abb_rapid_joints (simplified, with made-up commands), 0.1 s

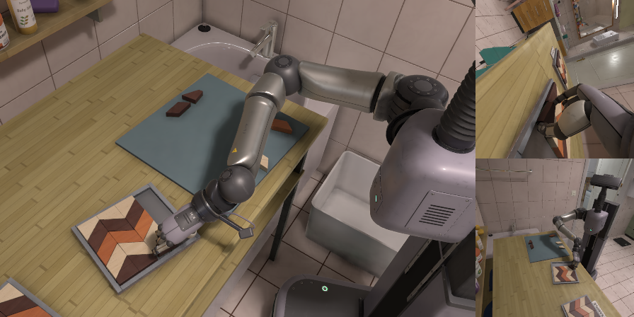R joints 84 20 81 104 -150 -56 50, 510 133 831, 39 -4 -92, 60 77 22, 26, tips 12 13 104, 13 64 105, 5 38 53, -9 36 47. Torso joints 687. Base. Camera 350 564 1618, 6 -66 -75, -98 -18 8
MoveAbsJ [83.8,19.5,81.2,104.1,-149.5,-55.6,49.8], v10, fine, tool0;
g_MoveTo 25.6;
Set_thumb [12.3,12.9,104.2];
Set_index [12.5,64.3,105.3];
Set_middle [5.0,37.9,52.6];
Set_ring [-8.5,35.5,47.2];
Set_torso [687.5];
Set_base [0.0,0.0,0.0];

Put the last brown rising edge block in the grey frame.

MoveAbsJ [83.4,19.1,80.9,103.5,-150.1,-55.4,50.1], v30, fine, tool0;
g_MoveTo 10.1;
Set_thumb [12.8,25.3,102.3];
Set_index [13.7,52.4,103.4];
Set_middle [5.0,37.9,52.5];
Set_ring [-8.5,35.6,47.1];
